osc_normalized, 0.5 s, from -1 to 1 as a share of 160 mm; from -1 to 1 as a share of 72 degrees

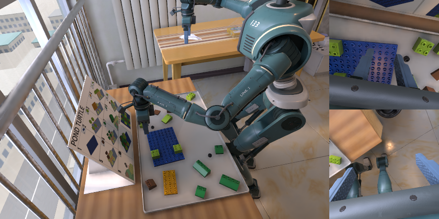R 420 -220 255, 0 0 -100, 0 -100 0, 110. L 540 348 74, 1 0 -100, 30 -95 0, 38. Base. Camera 286 943 700, 20 -74 -64, -98 -19 -8

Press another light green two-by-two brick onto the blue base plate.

[0.000, 0.000, 0.000, 0.000, 0.000, 0.000, -1.00, 0.250, -0.406, -0.095, 0.000, 0.007, -0.085, 0.30, 0.000, 0.000, 0.000]
